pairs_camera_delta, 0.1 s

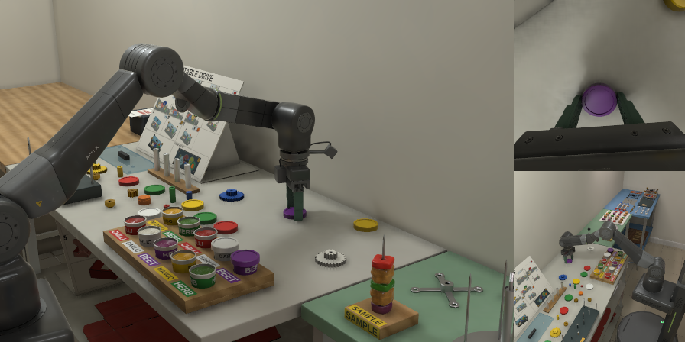R 90 95 1692, 2 95 31, 19 30 -93, 56. Base. Camera 629, -2 -95 -31

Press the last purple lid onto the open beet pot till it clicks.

position x=+0 y=-10 z=-3 grip=-11 | base forward=+0 left=+0 turn_left=+0.0
